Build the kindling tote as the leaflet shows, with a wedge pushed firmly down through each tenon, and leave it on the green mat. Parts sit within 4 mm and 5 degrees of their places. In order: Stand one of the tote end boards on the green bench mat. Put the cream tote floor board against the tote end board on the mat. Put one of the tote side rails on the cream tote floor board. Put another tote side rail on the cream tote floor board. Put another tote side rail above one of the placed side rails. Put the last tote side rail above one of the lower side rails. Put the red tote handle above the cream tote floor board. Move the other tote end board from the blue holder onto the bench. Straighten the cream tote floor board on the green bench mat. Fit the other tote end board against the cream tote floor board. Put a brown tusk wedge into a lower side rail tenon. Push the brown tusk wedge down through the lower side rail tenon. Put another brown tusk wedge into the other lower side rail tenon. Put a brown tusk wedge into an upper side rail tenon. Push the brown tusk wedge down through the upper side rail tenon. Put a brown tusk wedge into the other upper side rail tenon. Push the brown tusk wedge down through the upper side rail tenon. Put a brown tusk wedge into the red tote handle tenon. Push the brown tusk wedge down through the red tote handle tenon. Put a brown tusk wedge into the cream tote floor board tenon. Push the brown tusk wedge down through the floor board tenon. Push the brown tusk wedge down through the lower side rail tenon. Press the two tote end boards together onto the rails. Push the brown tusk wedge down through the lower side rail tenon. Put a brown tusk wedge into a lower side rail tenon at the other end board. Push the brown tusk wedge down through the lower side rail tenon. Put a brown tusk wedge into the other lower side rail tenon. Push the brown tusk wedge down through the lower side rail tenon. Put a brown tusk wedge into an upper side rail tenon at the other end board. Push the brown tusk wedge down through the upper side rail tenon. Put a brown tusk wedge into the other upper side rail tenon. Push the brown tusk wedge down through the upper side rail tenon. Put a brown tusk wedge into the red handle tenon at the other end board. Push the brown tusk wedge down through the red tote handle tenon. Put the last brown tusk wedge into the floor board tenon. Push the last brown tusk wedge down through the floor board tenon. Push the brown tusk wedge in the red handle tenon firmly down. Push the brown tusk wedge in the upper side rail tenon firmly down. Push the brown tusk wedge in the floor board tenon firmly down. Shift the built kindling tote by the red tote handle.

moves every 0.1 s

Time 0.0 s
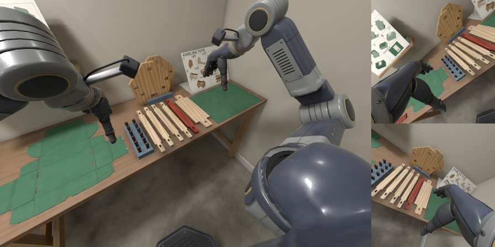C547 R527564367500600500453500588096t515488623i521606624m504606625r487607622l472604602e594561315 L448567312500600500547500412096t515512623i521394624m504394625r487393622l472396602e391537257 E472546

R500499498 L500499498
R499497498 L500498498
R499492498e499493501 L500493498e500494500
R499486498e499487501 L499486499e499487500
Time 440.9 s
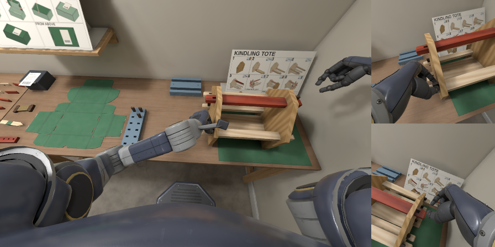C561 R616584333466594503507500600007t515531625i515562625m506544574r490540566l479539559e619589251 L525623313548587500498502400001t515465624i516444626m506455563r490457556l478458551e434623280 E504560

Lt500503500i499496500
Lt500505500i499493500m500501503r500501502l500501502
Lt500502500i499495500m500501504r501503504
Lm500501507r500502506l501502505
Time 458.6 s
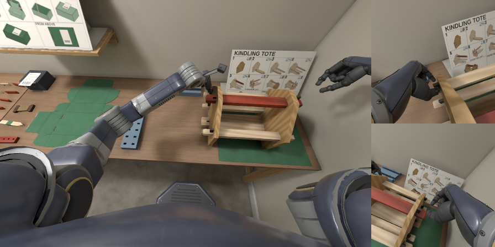C561 R616584333466594503507500600007t515531625i515562625m506544574r490540566l479539559e619589251 L529622367543590501497502400007t515469624i515437625m507456573r490460565l479461559e438600306 E504560

L497486493504502501500e495496502
L496484491504503501500e494494503
L497489491503503501500
L498500491
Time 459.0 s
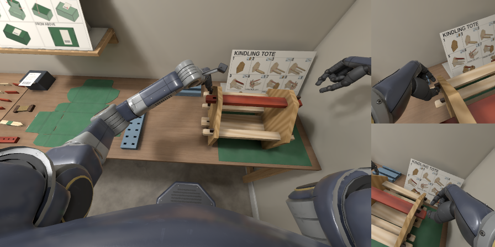C561 R616584333466594503507500600007t515531625i515562625m506544574r490540566l479539559e619589251 L529616364542591504492508401007t515469624i515437625m506457574r490460566l479461559e435599307 E504560

L499507493501500500500
L499510497
L499510499
L499509499
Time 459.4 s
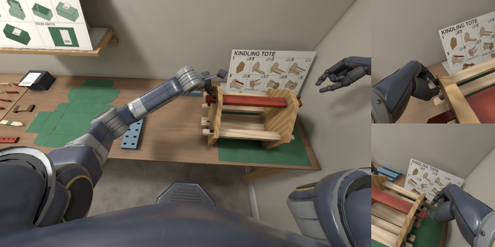C561 R616584333466594503507500600007t515531625i515562625m506544574r490540566l479539559e619589251 L529620363542591505492509401006t515469624i515438625m506457574r490460566l479461559e435602305 E504560

L499510499i500500501
L499509499
hold
Li499498501
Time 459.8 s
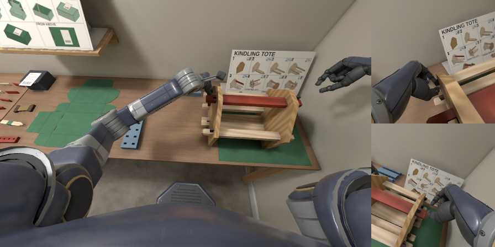C561 R616584333466594503507500600007t515531625i515562625m506544574r490540566l479539559e619589251 L529621363543590506492511401006t515469624i516440625m506457574r490460566l479461559e435603305 E504560

L500508499i499497501
hold
Li499496501
Li498495501
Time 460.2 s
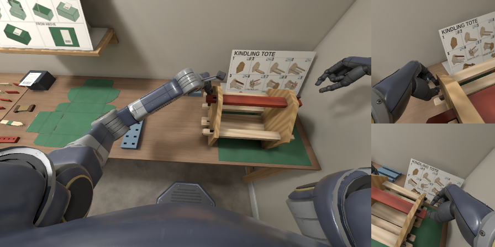C561 R616584333466594503507500600007t515531625i515562625m506544574r490540566l479539559e619589251 L529621363543590506492511401005t515469624i516440625m506457574r490460566l479461559e435603305 E504560

hold
Li498494501
L499507498t500501500i498493501
L499504498
L496502499i498493501
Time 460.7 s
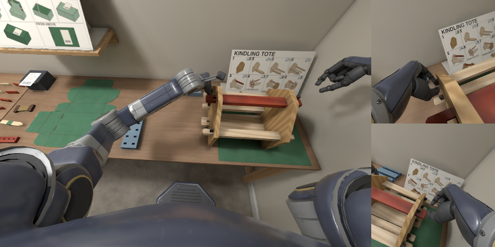C561 R616584333466594503507500600007t515531625i515562625m506544574r490540566l479539559e619589251 L529621363542590506492510401007t515470624i515438625m506456574r490460566l479461559e435603305 E504560

L490499501498501500500i498493501
L480498502497501500500
L469499501497500500500i499499500e479501493
L459502500498500500500i500503499e473504487
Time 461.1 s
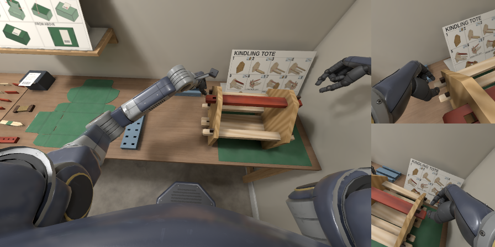C561 R616584333466594502507500600007t515531625i515562625m506544574r490540566l479539559e618589251 L520621363542591503491507401010t515470624i514432626m506456574r490460566l479461559e429603302 E504560

L452506499498500500500i501504499e470509480
L449509498e470511475
L448509499499500500500i500502500e471510472
L447510499499500500500e474509471
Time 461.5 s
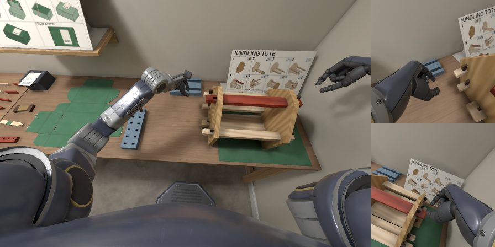C561 R616584333466594503507500600007t515531625i515562625m506544574r490540566l479539559e619589251 L502624363542591501492505400009t515470624i515436625m506457574r490460566l479461559e416608291 E504560

L447511498499500500500e477508470
L447511498499499500500e480506470
L447511498499499500500e482504472
L447511498
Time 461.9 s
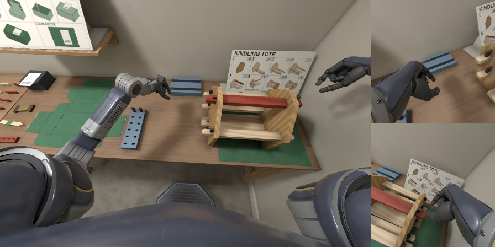C561 R616584333466594503507500600007t515531625i515562625m506544574r490540566l479539559e619589251 L478629363543591500492504400008t515470624i515437625m506457574r490460566l479461559e406611277 E504560

L446511498499500500500
L447512498
L447512499499499500500e489498482
L447512499499499501500e488495485
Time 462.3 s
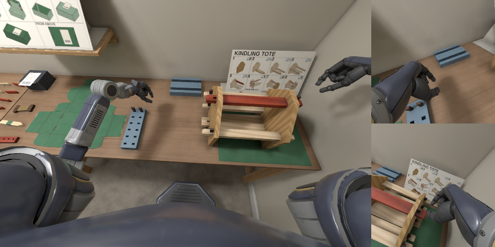C561 R616584333466594503507500600007t515531625i515562625m506544574r490540566l479539559e619589251 L452635363543590499493503400008t515470624i515437625m506457574r490460566l479461559e401612266 E504560

L447512498499499501500
L449512498499500500500
L450512498499500500500
L456510498
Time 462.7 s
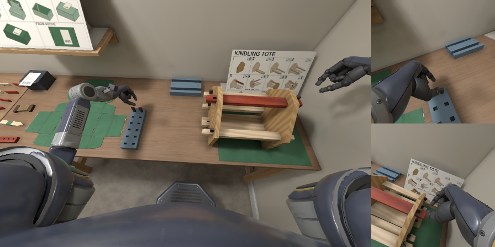C561 R616584333466594503507500600007t515531625i515562625m506544574r490540566l479539559e619589251 L432640362543590498494501400008t515470624i515437625m506457574r490460566l479461559e398611261 E504560

L469507498499499500500e493494499
L482504498
hold
L499500499
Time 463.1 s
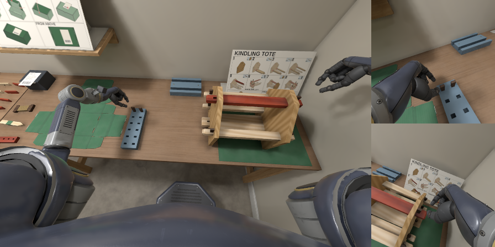C561 R616584333466594502507500600007t515531625i515562625m506544574r490540566l479539559e619589251 L420643362543590498495500400008t515470624i515437625m506457574r490460566l479461559e396610260 E504560

hold
hold
hold
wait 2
L501500499
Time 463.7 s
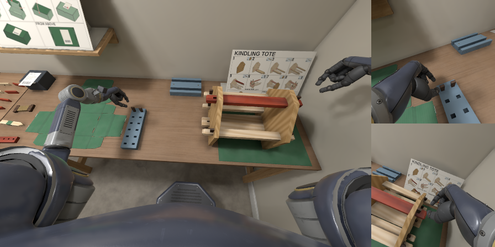C561 R616584333466594503507500600007t515531625i515562625m506544574r490540566l479539559e619589251 L420643362543590498495500400008t515470624i515437625m506457574r490460566l479461559e396610260 E504560

hold
hold
hold
L500502499
L502505499
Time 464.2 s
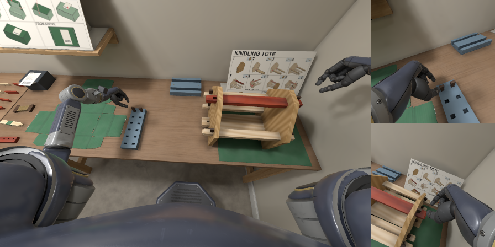C561 R616584333466594503507500600007t515531625i515562625m506544574r490540566l479539559e619589251 L420643362543590498495500400008t515470624i515437625m506457574r490460566l479461559e396610260 E504560

L505510499500501501500
L507514499
L507516499
L507515498
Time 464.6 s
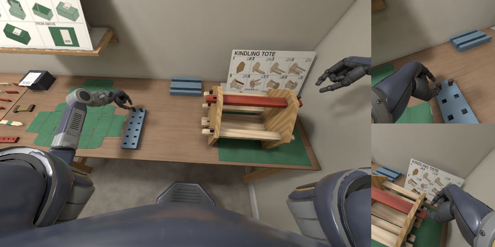C561 R616584333466594503507500600007t515531625i515562625m506544574r490540566l479539559e619589251 L423648362542591497494500400008t515470624i515437625m506457574r490460566l479461559e399612260 E504560

L505511498499500500500
L503507499
hold
hold
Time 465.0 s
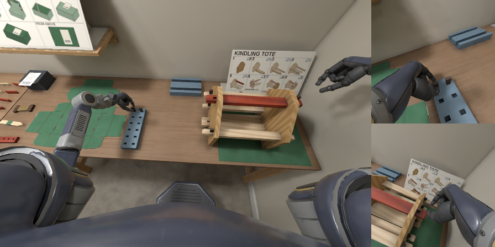C561 R616584333466594503507500600007t515531625i515562625m506544574r490540566l479539559e619589251 L425653362542591496494499400008t515470624i515437625m506457574r490460566l479461559e400613260 E504560

hold
Lt500495500i500505500
hold
Li501505500
Lt500496500i501506500
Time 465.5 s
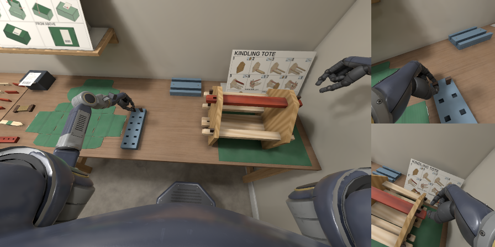C561 R616584333466594503507500600007t515531625i515562625m506544574r490540566l479539559e619589251 L425653362542591496494499400001t515465624i516441626m506457574r490460566l479461559e400613260 E504560

Lt500496500i501505500
Lt500496500i500506500
Lt500497499i500504499
Lt500493497i501508496m500500498r500500499l500500499
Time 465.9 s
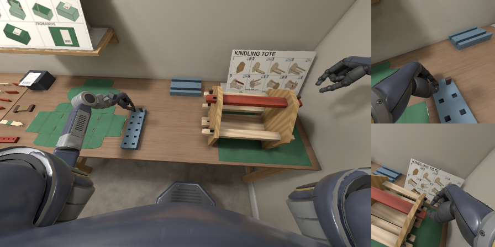C561 R616584333466594503507500600007t515531625i515562625m506544574r490540566l479539559e619589251 L425653362542591496494499400000t515464625i516444627m506457574r490460566l479461559e400613260 E504560

Lt501489496i502512495m500500497r500500497l501500497
Lt502487496m500500497
Lt502487496i502512496m500500497r500500497l501499497
L500497499m500500497r500500497l501500498
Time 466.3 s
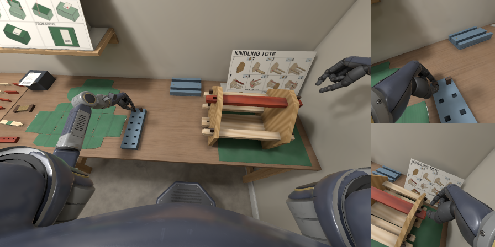C561 R616584333466594502507500600007t515531625i515562625m506544574r490540566l479539559e619589251 L425653362542591496494499400000t515463624i516445626m506456570r490460563l479461556e400613260 E504560

L500492499i502513495m500500497l500500498
L499487499m500500497r500500497l500500498
L499481499
L500475499m500500497r500499497l500499498e491491502
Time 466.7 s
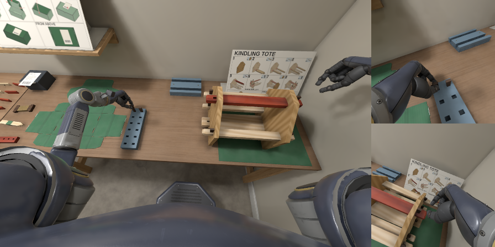C561 R616584333466594502507500600007t515531625i515562625m506544574r490540566l479539559e619589251 L425647362542591497494499400000t515463624i516445626m506456567r490460559l479460554e399612260 E504560

L500476499e490490503
L499482499m500500497l500499498
L500489499
L500495499m500499498r499499499l500499499
